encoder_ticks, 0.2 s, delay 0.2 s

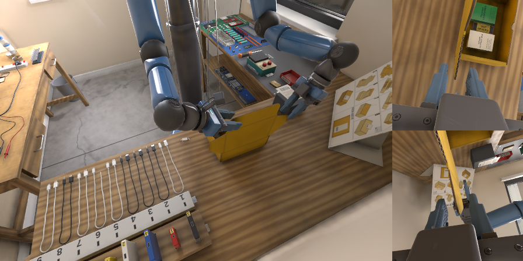R joints 8 27 71 59 -102 98, 588 -95 261, -2 85 -53, -100 3 9, 35. L joints 4 26 73 31 -101 -89, 590 143 191, -1 -50 -86, -100 1 1, 31. Torso joints 792. Base. Camera 898 -320 688, -59 19 -78, 38 92 -6
2136,2356,2859,2722,884,3165,35,2097,2349,2881,2396,896,1035,31,792,0,0,2048

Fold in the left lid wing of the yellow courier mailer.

2127,2360,2845,2720,893,3172,21,2093,2351,2870,2396,905,1036,19,792,0,0,2048
